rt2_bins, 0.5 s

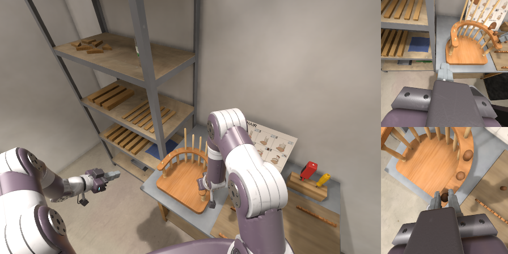R 417 -177 994, 42 1 -91, 3 -100 0, 21. L 511 224 1074, 50 -65 -57, -81 -59 -3, 0. Base. Camera 24 -17 1777, 71 -16 -69, -22 -98 0

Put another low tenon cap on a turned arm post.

0 128 128 116 128 128 128 255 128 128 128 128 128 128 254 128 128 128
